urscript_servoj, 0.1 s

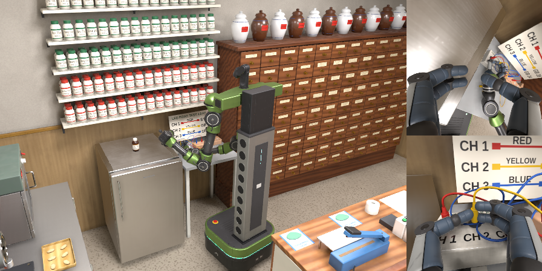R joints -46 20 56 60 25 27, 655 137 70, 96 -27 5, -28 -96 7, 3, tips 0 -10 127, 12 10 130, -12 11 131. L joints 45 5 126 81 -100 100, 495 359 215, 65 -24 -73, 26 -83 50, 21, tips 0 20 130, 12 -18 130, -12 -18 131. Torso joints 500. Base. Camera -1659 1605 1385, 73 -54 -41, -60 -80 0
servoj([-0.8003, 0.3506, 0.9809, 1.0541, 0.4414, 0.4785]) # right
rq_move(249) # right
set_thumb([0.000, -0.010, 0.127]) # right
set_index([0.012, 0.010, 0.130]) # right
set_middle([-0.012, 0.011, 0.131]) # right
servoj([0.7790, 0.0789, 2.1906, 1.4065, -1.7471, 1.7407]) # left
rq_move(213) # left
set_thumb([0.000, 0.020, 0.130]) # left
set_index([0.012, -0.018, 0.130]) # left
set_middle([-0.012, -0.018, 0.131]) # left
set_torso([0.500])
set_base([0.000, 0.000, 0.0000])

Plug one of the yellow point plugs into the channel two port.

servoj([-0.8009, 0.3641, 0.9245, 0.9932, 0.4584, 0.5516]) # right
rq_move(255) # right
set_thumb([0.000, 0.002, 0.119]) # right
set_index([0.012, -0.001, 0.124]) # right
set_middle([-0.012, -0.001, 0.124]) # right
servoj([0.7770, 0.0819, 2.1863, 1.4046, -1.7461, 1.7409]) # left
rq_move(214) # left
set_index([0.012, -0.019, 0.131]) # left
set_base([0.000, 0.000, 0.0002])
